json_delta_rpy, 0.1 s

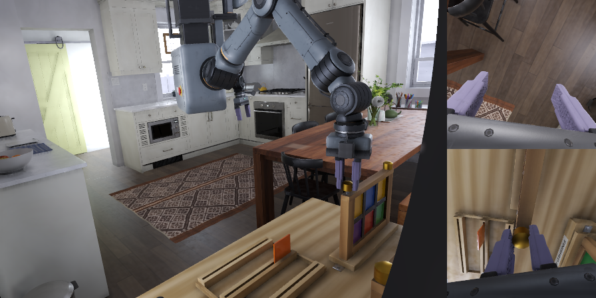R 188 -760 223, 0 0 -100, 68 -73 0, 25. L 347 388 219, 10 -9 -99, -79 -61 -2, 94. Base. Camera -281 -1336 520, 26 93 -26, 95 -29 -8

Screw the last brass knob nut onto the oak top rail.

{"right": {"position": {"x": -0.2, "y": 0.2, "z": -0.9}, "grip": 0.00}}
